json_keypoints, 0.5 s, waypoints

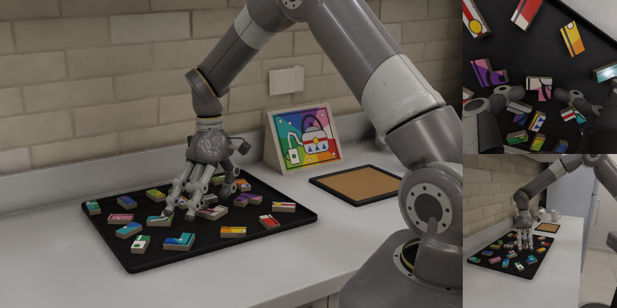R 624 -185 40, -7 4 -100, 0 100 4, 52, tips 0 -39 161, 30 124 157, 0 36 163, -30 124 157. Base. Camera -93 733 562, 55 -76 -33, -81 -58 -1
{"arm": {"points": [632.9, -189.6, 160.1, 624.1, -221.2, 39.2, 624.3, -149.5, 41.7], "thumb": [0.0, -38.8, 160.6], "index": [30.3, 124.3, 156.7], "middle": [0.0, 36.2, 162.9], "ring": [-30.3, 124.3, 156.7]}, "base": [0.0, 0.0, 0.000]}

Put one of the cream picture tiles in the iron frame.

{"arm": {"points": [635.2, -189.6, 138.3, 626.5, -221.2, 17.4, 626.7, -149.3, 20.0], "thumb": [0.0, -38.9, 160.5], "index": [30.3, 124.4, 156.6], "middle": [0.0, 36.4, 163.0], "ring": [-30.3, 124.4, 156.6]}, "base": [0.0, 0.0, -0.001]}
